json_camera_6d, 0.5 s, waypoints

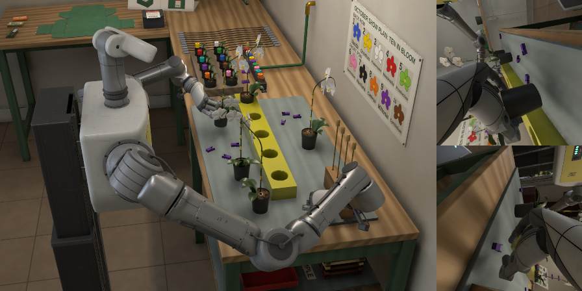R 319 198 1745, 5 21 98, -100 -2 5, 15, tips 16 29 122, 18 72 123, 7 47 81, -11 43 72. L 16 -128 2145, 89 40 22, 4 -55 84, 34, tips 14 -15 126, 16 -84 126, 7 -47 69, -11 -45 62. Base. Camera 1163, -2 -84 -54
{"right": {"position": [0.319, 0.198, 1.745], "rotation": [-0.026, 0.977, -0.211, -0.999, -0.016, 0.050], "gripper": 0.015, "thumb": [0.016, 0.029, 0.122], "index": [0.018, 0.072, 0.123], "middle": [0.007, 0.047, 0.081], "ring": [-0.011, 0.043, 0.072]}, "left": {"position": [0.016, -0.128, 2.145], "rotation": [-0.457, 0.736, 0.500, 0.038, -0.545, 0.837], "gripper": 0.034, "thumb": [0.014, -0.015, 0.126], "index": [0.016, -0.084, 0.126], "middle": [0.007, -0.047, 0.069], "ring": [-0.011, -0.045, 0.062]}, "base": [0.000, 0.000, 0.000]}

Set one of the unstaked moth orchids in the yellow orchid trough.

{"right": {"position": [0.319, 0.198, 1.745], "rotation": [-0.026, 0.977, -0.211, -0.999, -0.016, 0.050], "gripper": 0.015, "thumb": [0.016, 0.029, 0.122], "index": [0.017, 0.073, 0.124], "middle": [0.007, 0.047, 0.081], "ring": [-0.011, 0.043, 0.072]}, "left": {"position": [0.082, -0.105, 2.053], "rotation": [-0.445, 0.695, 0.564, 0.207, -0.533, 0.820], "gripper": 0.019, "thumb": [0.013, -0.027, 0.125], "index": [0.018, -0.073, 0.123], "middle": [0.007, -0.048, 0.068], "ring": [-0.011, -0.046, 0.060]}, "base": [0.000, 0.000, 0.000]}
